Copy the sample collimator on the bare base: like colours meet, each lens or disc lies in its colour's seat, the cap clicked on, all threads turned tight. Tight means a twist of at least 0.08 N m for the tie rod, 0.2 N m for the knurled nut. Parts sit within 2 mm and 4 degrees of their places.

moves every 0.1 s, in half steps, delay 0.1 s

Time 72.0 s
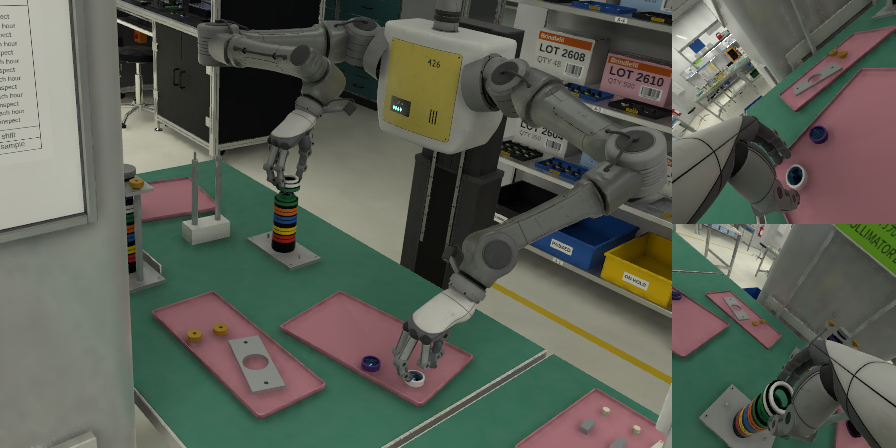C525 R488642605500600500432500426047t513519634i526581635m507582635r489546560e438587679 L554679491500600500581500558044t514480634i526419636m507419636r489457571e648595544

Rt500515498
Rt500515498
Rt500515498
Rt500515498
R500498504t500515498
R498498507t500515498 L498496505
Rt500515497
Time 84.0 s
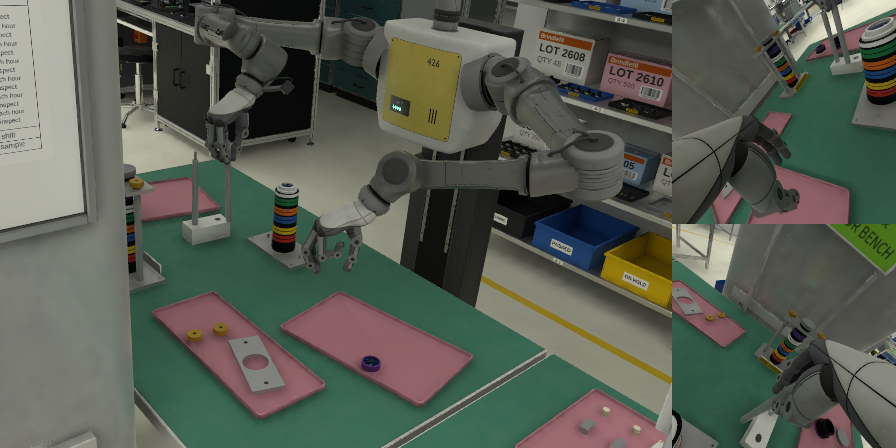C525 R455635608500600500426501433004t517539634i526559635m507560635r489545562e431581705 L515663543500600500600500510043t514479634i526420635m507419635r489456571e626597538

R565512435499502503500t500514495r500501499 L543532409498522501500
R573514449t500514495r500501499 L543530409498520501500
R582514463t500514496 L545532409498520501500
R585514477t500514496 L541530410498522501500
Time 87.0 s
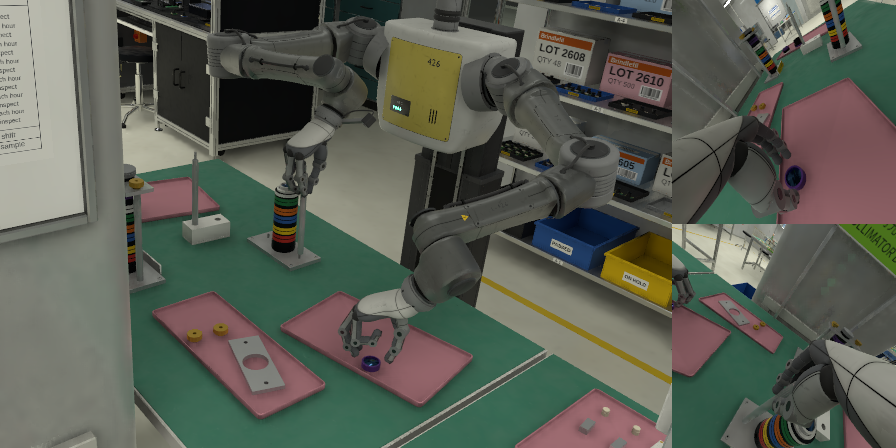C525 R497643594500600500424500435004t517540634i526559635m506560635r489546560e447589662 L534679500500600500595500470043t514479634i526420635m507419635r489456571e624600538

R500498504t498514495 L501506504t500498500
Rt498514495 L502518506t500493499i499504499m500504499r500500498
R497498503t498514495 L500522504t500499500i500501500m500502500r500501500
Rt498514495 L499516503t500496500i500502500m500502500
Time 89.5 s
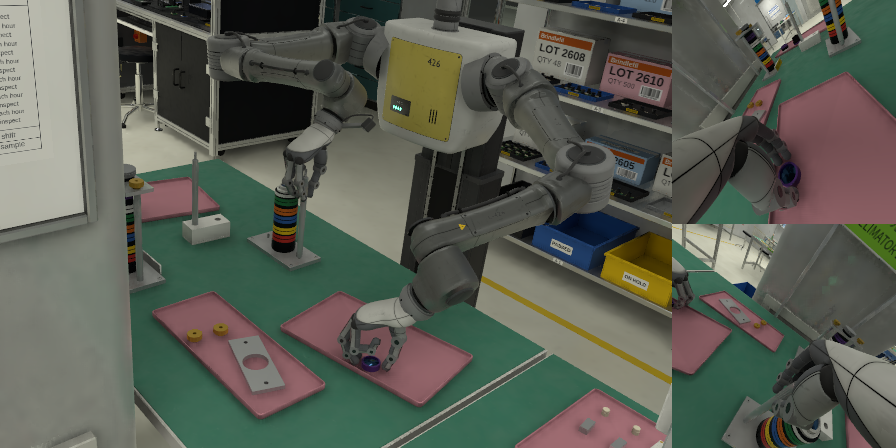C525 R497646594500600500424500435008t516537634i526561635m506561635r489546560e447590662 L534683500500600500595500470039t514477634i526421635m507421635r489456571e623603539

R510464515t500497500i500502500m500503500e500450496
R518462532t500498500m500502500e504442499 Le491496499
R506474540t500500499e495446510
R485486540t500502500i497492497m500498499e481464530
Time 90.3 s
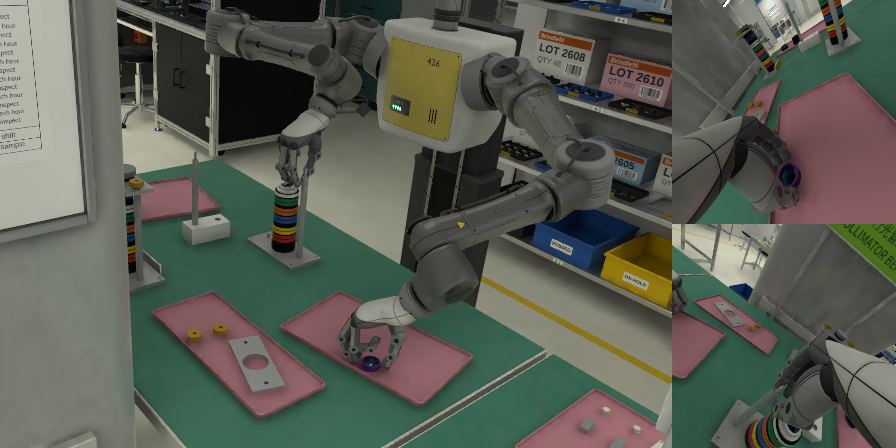C525 R493638594500600500424500435013t516533634i525560633m506564635r489546560e445577665 L534683501500600500595500469039t514477634i526421635m507421635r489456571e623601538

R538500494i501506502
R534500551t503515497
R511500575t501508499i501505502
R483498562t500501500m500498499r500499502
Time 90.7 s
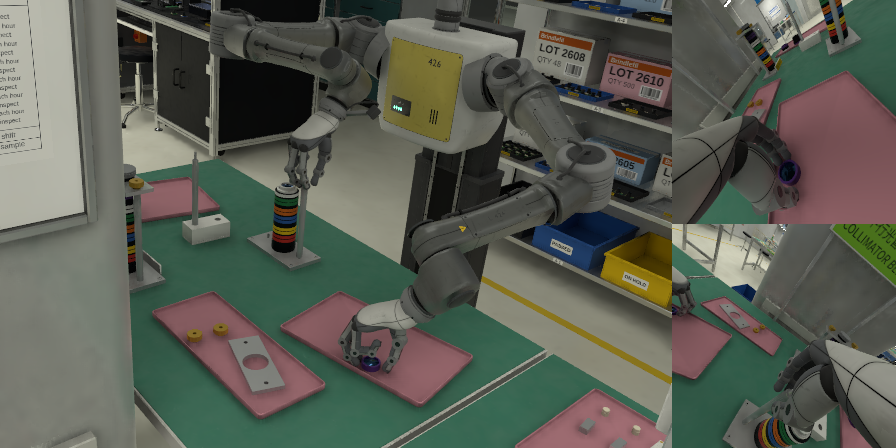C525 R499639596499600500424499435015t516537633i526565635m506571637r489545563e448577661 L534684499500600501595501470039t514477634i526421635m507421635r489456571e622602538

R466500511t500498501m500494498
R460502455i495486497m500499500
R485500431i496489497r500500501
R518500444t500499500i499498499m501501500r500500503
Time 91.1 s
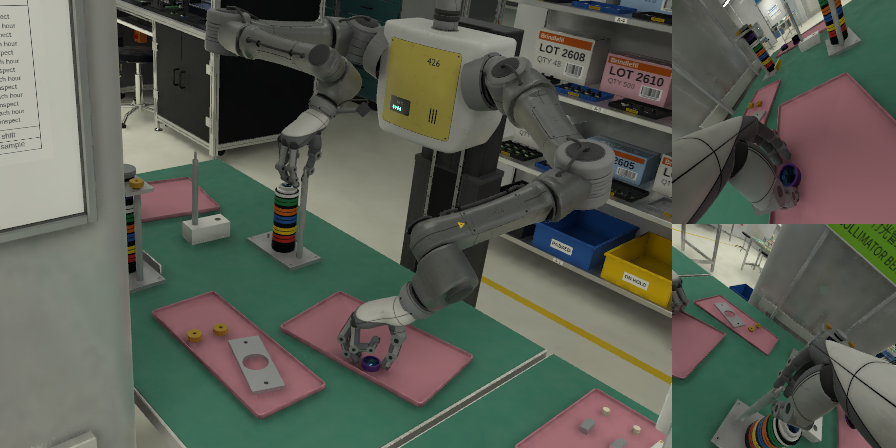C525 R493638594500600500424500435017t515532635i526565635m506565635r489544565e445576665 L534683501500600500595500469039t514477634i526421635m507421635r489456571e623601538

R538500494i500502500
R537500553t503515497i501503501m500501500e497510503
R512500577t502509499
R483498562t500502500r500499501
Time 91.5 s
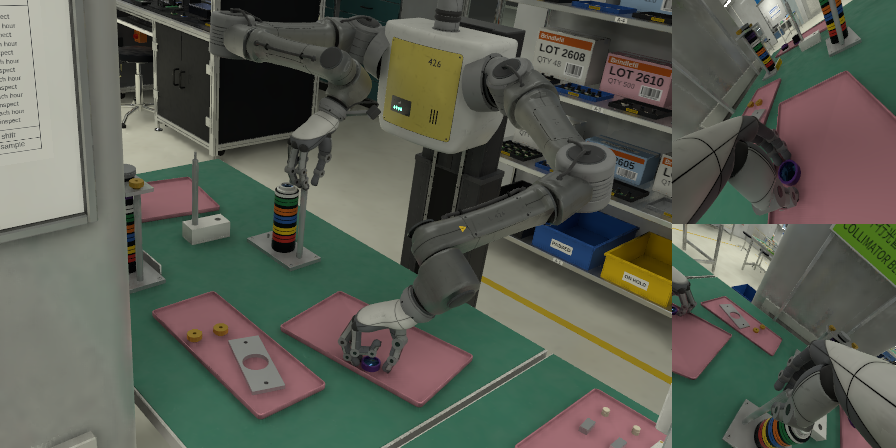C525 R500639596499600500424499435018t516536634i526567635m507572637r489544568e448577661 L534684500500600501595501470039t514477634i526421635m507421635r489456571e622602538

R467500508t500498501m500494499
R463500452i495485497m500499500
R487498430i497490498
R517500442i499498500r500500501
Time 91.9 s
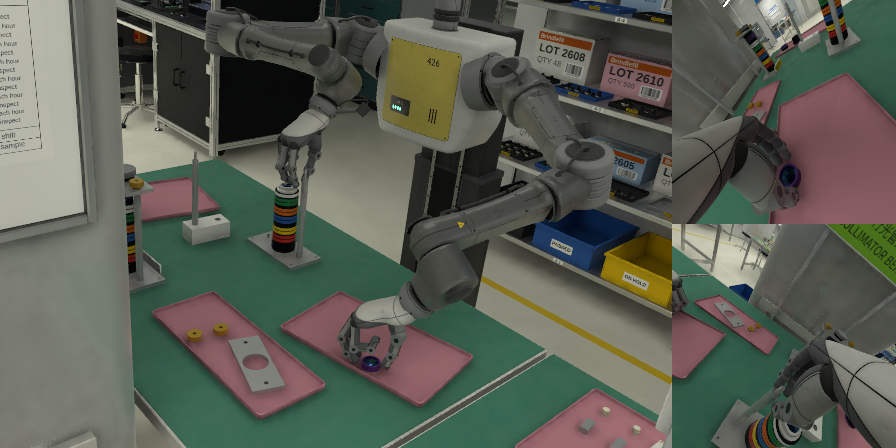C525 R493638594500600500424500435018t515532635i525565635m506566635r489543568e445577665 L534683501500600500595500469039t514477634i526421635m507421635r489456571e623601538

R537500495i501502500
R535500553t503515498
R512500577t501507498i501502500r500500501
R484498561t500501500
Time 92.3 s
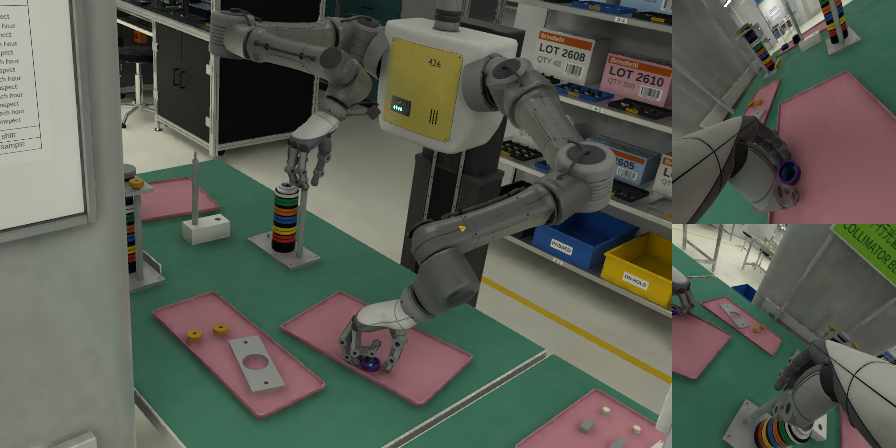C525 R499639596499600500424499435018t516536634i526567635m506571637r489543569e448577661 L534684500500600501595501470039t514477634i526421635m507421635r489456571e623602538

R467500508m500495498
R462500455i495485498m500499500
R487500430t500499500i497490498
R520500444i499498500r500500501
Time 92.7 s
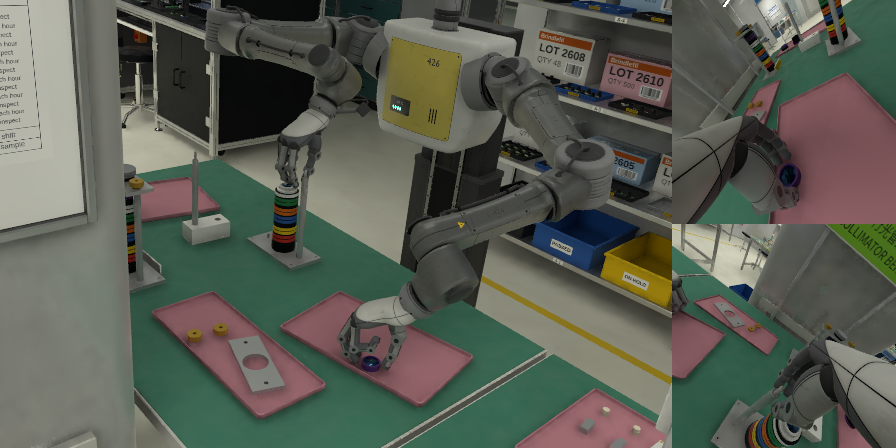C525 R493638594500600500424500435018t515532635i525566635m506566635r489543570e445576665 L534683501500600500595500469039t514477634i526421635m507421635r489456571e623601538

R538500494i501502500e516510475
R535500553t503514498e499508503
R510498577e481506529
R483496562t500501500
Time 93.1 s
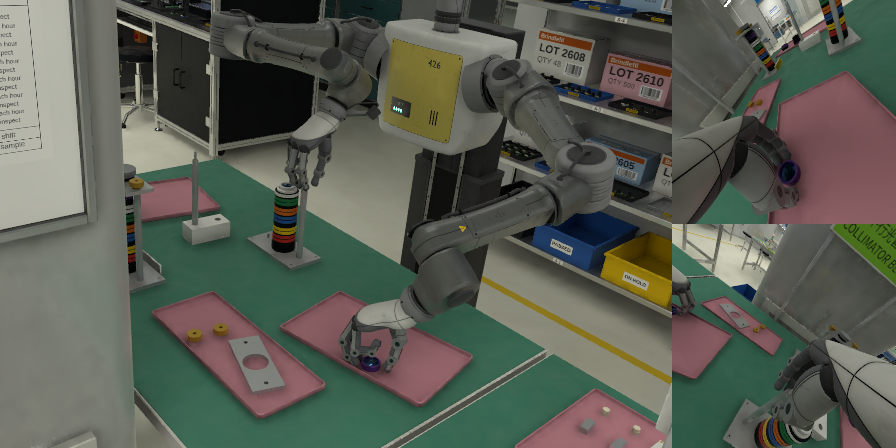C525 R500639596499600500424499435018t516535634i526567635m506572637r489543571e448577660 L534684500500600501595501470039t514477634i526421635m507421635r489456571e623602538

R467500508i497494499m501495498
R463500452i495485497m501499499
R488498428t500499500i498490498
R517500442i500498500m500501500
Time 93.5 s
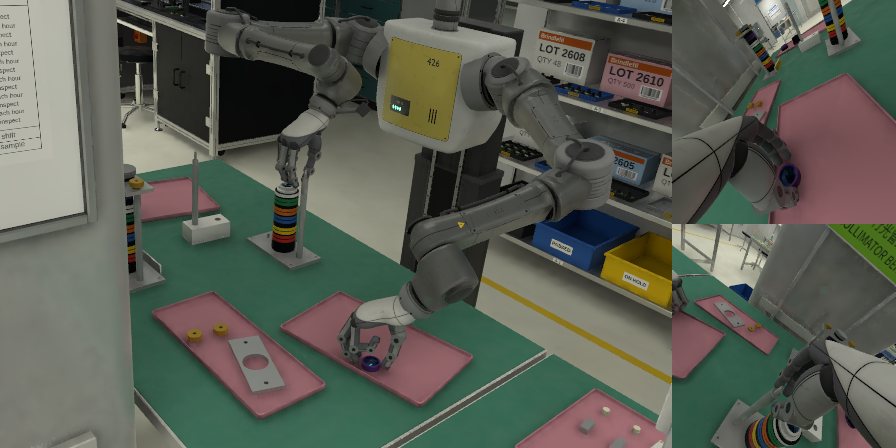C525 R493638594500600500424500435018t515532635i525565635m507566635r489543571e445577665 L534683501500600500595500469039t514477634i526421635m507421635r489456571e623601538

R537500497t502509498i501502500
R534500556t503515498i501503501
R512498579
R483496562t500501500
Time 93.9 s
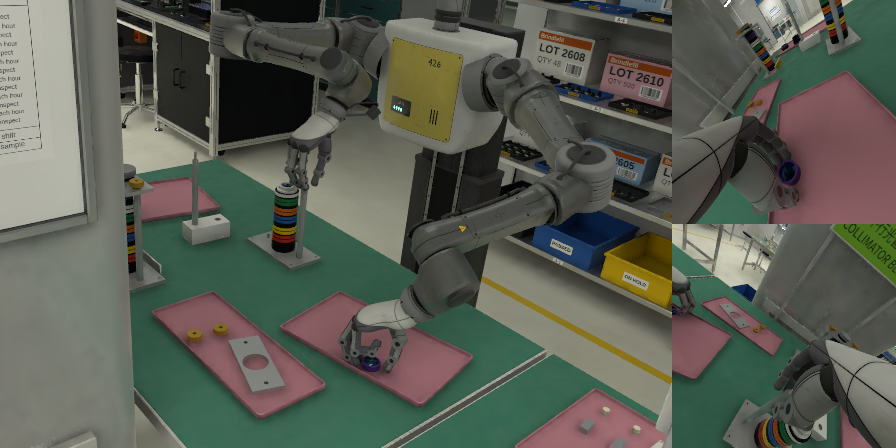C525 R499639596499600500424499435018t516536634i526568636m507572637r489543571e448577661 L534684500500600501595501470039t514477634i526421635m507421635r489456571e623602538

R467500508t500498500m499494498
R463502452i495485497m500498500
R487500430i497491497
R517498442i499499499m500501500
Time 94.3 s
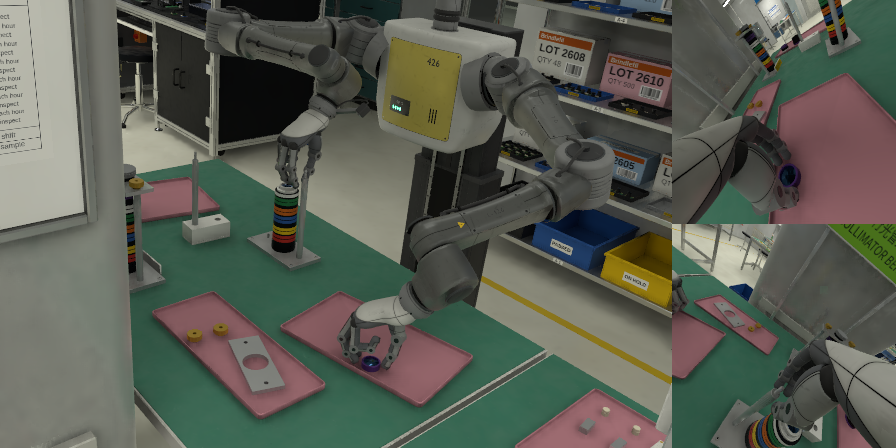C525 R493639594500600500424500435018t515531635i525565635m507566635r489543571e445576665 L534683501500600500595500469039t514477634i526421635m507421635r489456571e623601538

R528498483t502509499
R518498525t503515498i501503501e497510503
R505498541t502510498e490508514
Rt501506499
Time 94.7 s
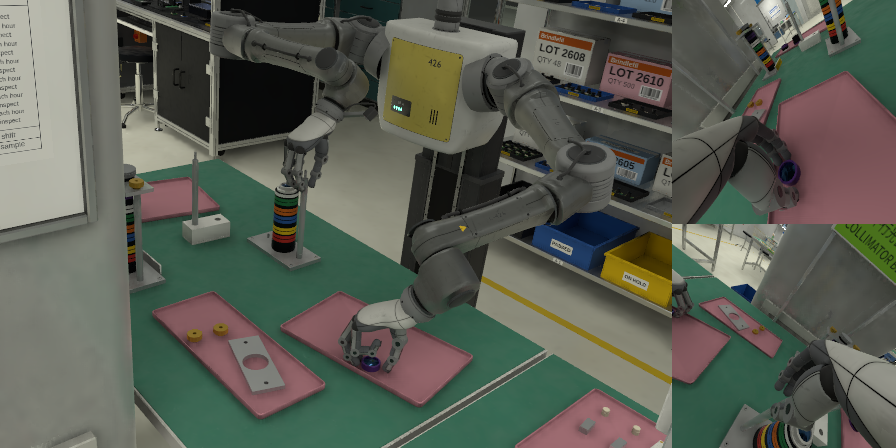C525 R498639592500600500424500435016t516535634i525566635m507567635r489543571e448577660 L534684500500600501595501470039t514477634i526421635m507421635r489456571e623602538

Rt500503499
Rt500501500
hold
Rt500499500
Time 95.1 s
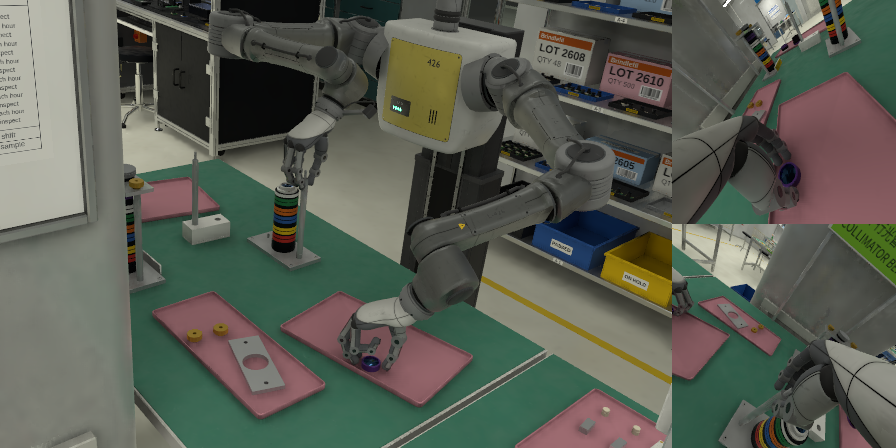C525 R497639594500600500424500435014t516537634i525566635m507567635r489543571e447577662 L534683500500600500595500470039t514477634i526421635m507421635r489456571e623602538

R504498511
R514498527
R514498537t500499500
R498500541t500498501
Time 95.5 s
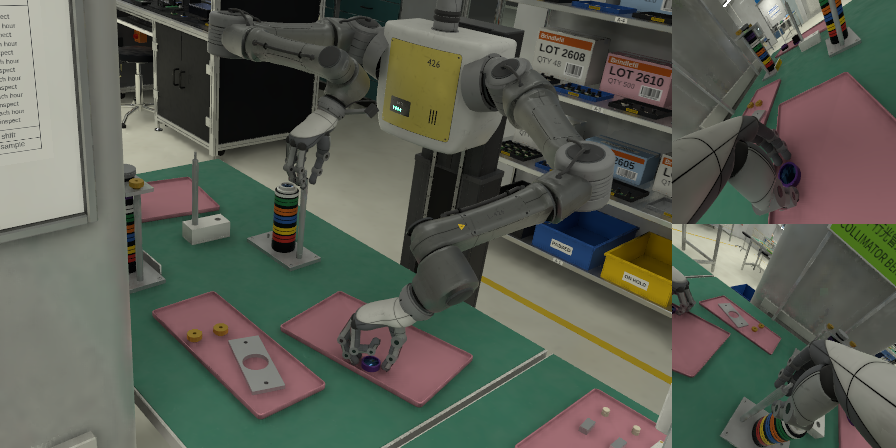C525 R499638596500600499424499435017t516536634i527572636m507567635r489543571e447577662 L534683500500600500595500469039t514477634i526421635m507421635r489456571e623602538

R477500524i498491498m500499500
R464502477i497485497
R472500438i497485497
R501500434i499495499
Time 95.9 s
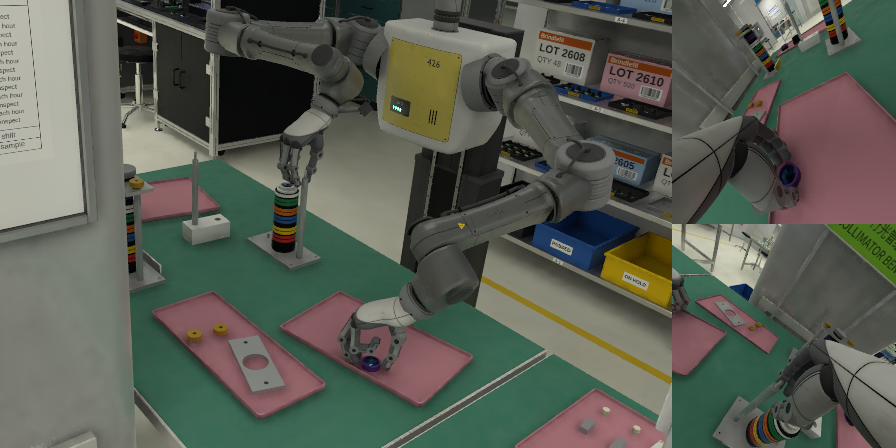C525 R494639596500600500424500435016t516534635i526566635m507567635r489543571e445576665 L534683501500600500595500469039t514477634i526421635m507421635r489456571e623601538

R529498468i500501500
R538500527t502514497i501504501
R525498572t502512497
R498498573t501503499
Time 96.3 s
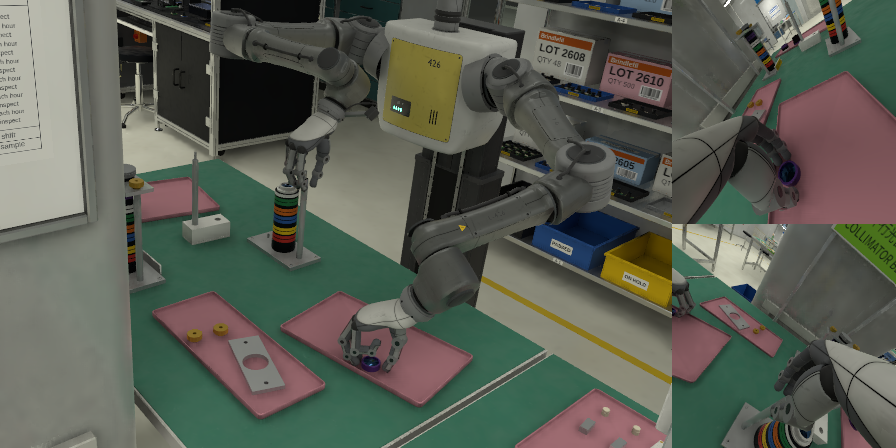C525 R499639594500600500424500435016t516534634i525565635m507568636r489543571e448577660 L534684500500600501595501470039t514477634i526421635m507421635r489456571e623602538

R475498537t500499501
R463500480i496488498e492512512
R474498437i497487497
R503500433i499496499
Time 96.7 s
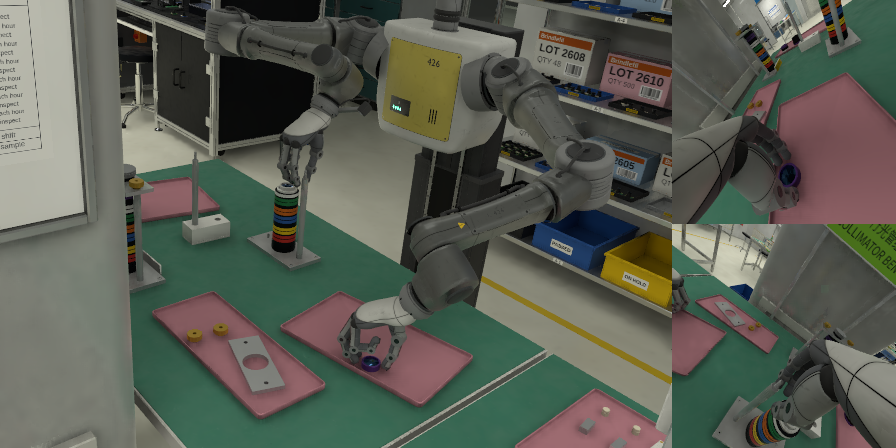C525 R494638596500600500424500435016t516535635i525567636m507567635r489543571e445576665 L534683501500600500595500469039t514477634i526421635m507421635r489456571e623601538

R529500468i500501500
R538500527t502513497
R524500570t502512497
R498498573t501503499
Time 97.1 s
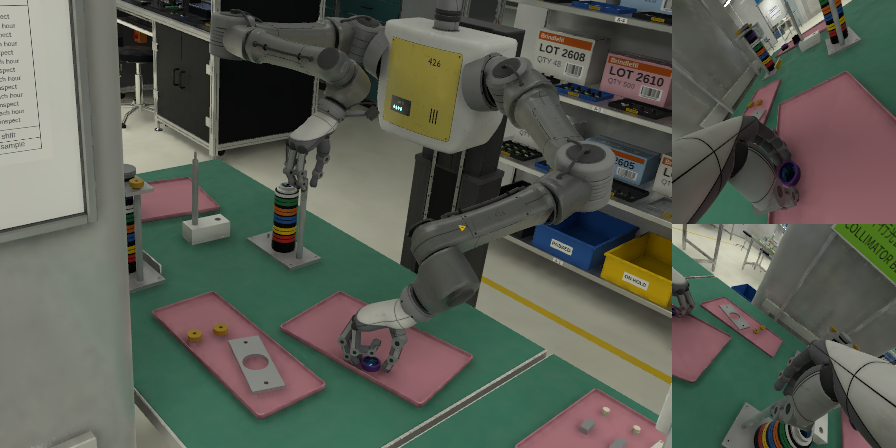C525 R499639594500600500424500435017t516534634i525566635m507568636r489543571e448577660 L534684500500600501595501470039t514477634i526421635m507421635r489456571e622601539

R475498537t500499501i500499500
R463500480i497488498
R474498437i498487497
R502498431i499496499
